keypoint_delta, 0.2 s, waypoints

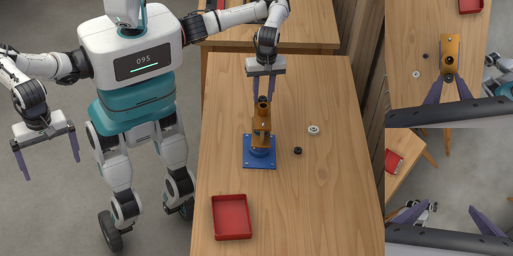R -404 1108 983, 0 100 0, -89 0 -45, 128. L 217 1268 1427, 0 100 0, -100 0 -10, 38. Camera 2301, -2 70 71, 100 2 0

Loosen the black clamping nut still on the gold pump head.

R500500500501500500500500500 L501500500503499527496499474
